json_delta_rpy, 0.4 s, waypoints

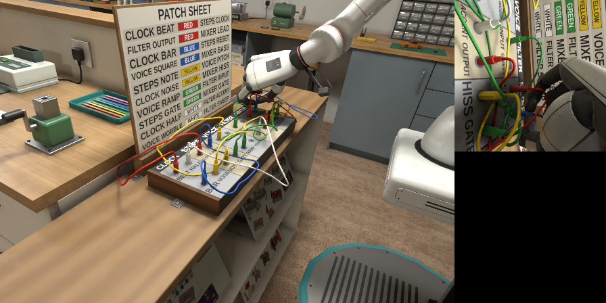R 601 -7 68, 40 -46 -79, 77 64 1, 0, tips 24 53 154, 30 77 156, 9 62 93, -14 58 83, -30 58 75. Base. Camera 245 830 421, 40 -76 -51, -87 -50 6

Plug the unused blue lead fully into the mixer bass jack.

{"arm": {"position": {"x": -0.6, "y": -1.9, "z": -8.7}, "rotation": {"roll": 0.0, "pitch": 0.2, "yaw": 0.0}, "thumb": {"thumb_x": 3.2, "thumb_y": 18.0, "thumb_z": -9.1}, "index": {"index_x": -0.5, "index_y": -16.2, "index_z": -9.8}, "middle": {"middle_x": 0.0, "middle_y": 2.2, "middle_z": -3.2}, "ring": {"ring_x": -0.9, "ring_y": 2.3, "ring_z": -3.2}, "little": {"little_x": 0.1, "little_y": 0.7, "little_z": -2.1}}, "base": {"forward": 0.0, "left": 0.1, "turn_left": 0.0}}
